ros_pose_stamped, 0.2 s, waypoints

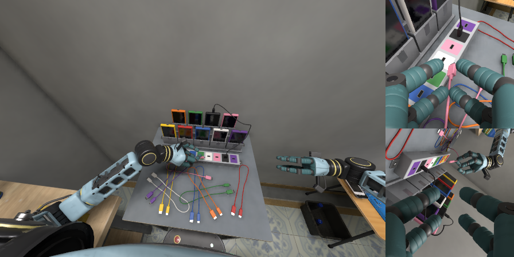R 410 -311 150, 10 97 -21, -58 22 78, 21, tips 19 -18 131, 19 19 131, -19 18 131, -19 -18 131. L 421 34 116, 39 -71 -59, -88 -48 0, 13, tips 19 14 131, 19 -15 131, -19 -8 130, -19 6 129. Base. Camera 130 9 621, 66 8 -75, 13 -99 0
right_pose: {position: {x: 0.4098, y: -0.3115, z: 0.1502}, orientation: {x: -0.210, y: 0.748, z: 0.586, w: 0.230}}
right_gripper: {position: 0.0206}
right_thumb: {thumb_x: 0.0186, thumb_y: -0.0182, thumb_z: 0.1312}
right_index: {index_x: 0.0186, index_y: 0.0185, index_z: 0.1313}
right_middle: {middle_x: -0.0186, middle_y: 0.0184, middle_z: 0.1313}
right_ring: {ring_x: -0.0186, ring_y: -0.0184, ring_z: 0.1308}
left_pose: {position: {x: 0.4213, y: 0.0345, z: 0.1160}, orientation: {x: 0.765, y: -0.456, z: 0.391, w: 0.232}}
left_gripper: {position: 0.0125}
left_thumb: {thumb_x: 0.0186, thumb_y: 0.0142, thumb_z: 0.1308}
left_index: {index_x: 0.0186, index_y: -0.0145, index_z: 0.1313}
left_middle: {middle_x: -0.0186, middle_y: -0.0082, middle_z: 0.1300}
left_ring: {ring_x: -0.0186, ring_y: 0.0065, ring_z: 0.1294}
base: {forward: 0.0000, left: 0.0000, turn_left: 0.000}

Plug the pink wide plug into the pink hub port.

right_pose: {position: {x: 0.4098, y: -0.3115, z: 0.1502}, orientation: {x: -0.209, y: 0.748, z: 0.586, w: 0.230}}
right_index: {index_x: 0.0186, index_y: 0.0186, index_z: 0.1312}
right_middle: {middle_x: -0.0186, middle_y: 0.0185, middle_z: 0.1312}
right_ring: {ring_x: -0.0186, ring_y: -0.0191, ring_z: 0.1310}
left_pose: {position: {x: 0.4395, y: 0.0651, z: 0.1520}, orientation: {x: 0.764, y: -0.457, z: 0.391, w: 0.233}}
left_gripper: {position: 0.0127}
left_thumb: {thumb_x: 0.0186, thumb_y: 0.0143, thumb_z: 0.1303}
left_index: {index_x: 0.0186, index_y: -0.0149, index_z: 0.1311}
left_middle: {middle_x: -0.0186, middle_y: -0.0024, middle_z: 0.1277}
left_ring: {ring_x: -0.0186, ring_y: 0.0023, ring_z: 0.1283}
